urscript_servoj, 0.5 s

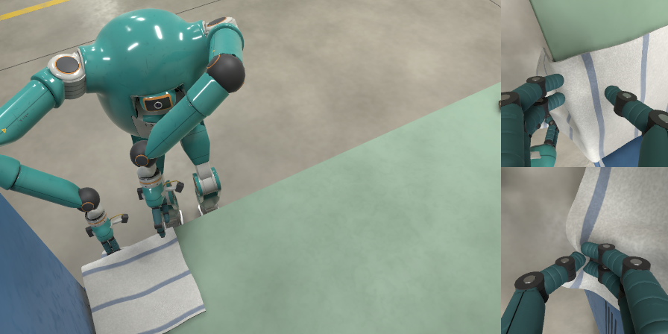R joints 101 72 -121 120 -136 41 -93, 423 -262 674, 24 6 -97, 96 13 25, 0, tips 0 -7 146, 12 4 146, -12 5 147. L joints 138 23 -113 97 -92 53 97, 495 -86 859, 38 -5 -92, 92 -13 38, 44, tips 0 31 145, 12 -30 147, -12 -29 146. Torso joints 410. Base. Camera 1186 2 1971, -58 15 -80, 30 95 -4
servoj([1.7613, 1.2634, -2.1050, 2.1001, -2.3710, 0.7080, -1.6305]) # right
rq_move(255) # right
set_thumb([0.000, -0.007, 0.146]) # right
set_index([0.012, 0.004, 0.146]) # right
set_middle([-0.012, 0.005, 0.147]) # right
servoj([2.4165, 0.4049, -1.9691, 1.7008, -1.6118, 0.9190, 1.6878]) # left
rq_move(166) # left
set_thumb([0.000, 0.031, 0.145]) # left
set_index([0.012, -0.030, 0.147]) # left
set_middle([-0.012, -0.029, 0.146]) # left
set_torso([0.410])
set_base([0.000, 0.000, 0.0000])

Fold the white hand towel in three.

servoj([1.7617, 1.2636, -2.1050, 2.1012, -2.3715, 0.7089, -1.6301]) # right
rq_move(254) # right
set_thumb([0.000, 0.023, 0.126]) # right
set_index([0.012, -0.017, 0.134]) # right
set_middle([-0.012, -0.020, 0.132]) # right
servoj([2.3071, 0.3102, -1.9339, 1.3947, -1.5331, 0.9262, 1.4266]) # left
rq_move(165) # left
set_thumb([0.000, 0.032, 0.145]) # left
set_index([0.012, -0.031, 0.147]) # left
set_middle([-0.012, -0.030, 0.146]) # left
